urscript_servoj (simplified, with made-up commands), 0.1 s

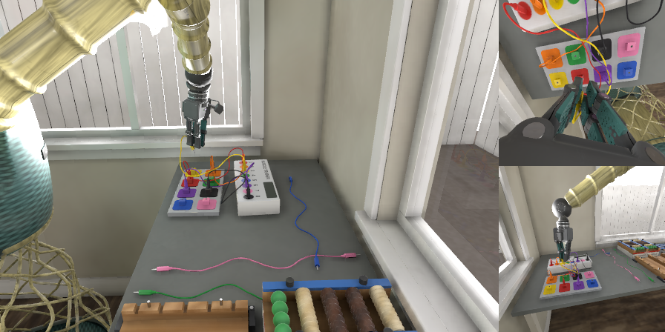R joints 126 12 53 107 -50 -54 -64, 623 105 186, -10 10 -99, -74 -67 1, 11. Torso joints 584. Camera 391 -962 574, 34 85 -41, 93 -38 -2
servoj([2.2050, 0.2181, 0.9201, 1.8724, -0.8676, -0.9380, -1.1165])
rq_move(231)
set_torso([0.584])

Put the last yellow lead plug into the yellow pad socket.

servoj([2.0415, 0.2262, 1.0352, 1.7299, -0.7789, -1.0453, -1.4015])
rq_move(255)
